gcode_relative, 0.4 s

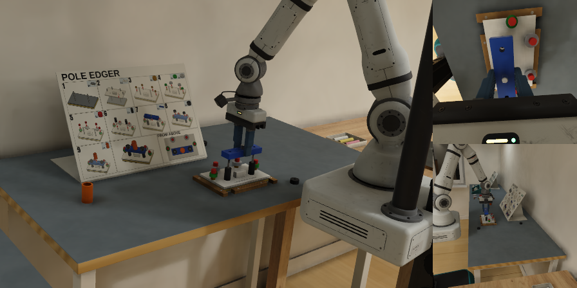R 396 154 101, 0 0 -100, 100 -10 0, 31. Base. Camera -563 1262 614, 65 -68 -33, -70 -71 8

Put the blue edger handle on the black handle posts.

G91 G1 X-0.6 Y0.1 Z-7.0 A0.0 B0.0 C0.0 S0.4
